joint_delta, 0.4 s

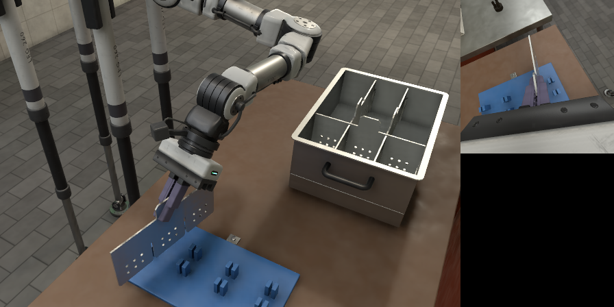R joints 10 78 84 101 95 57 8, 426 -576 131, -30 -59 -75, -89 45 0, 3. Torso joints 629. Base. Camera 662 -1046 688, -19 75 -63, 97 25 1

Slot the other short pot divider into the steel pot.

R478582424536458556410497 T501
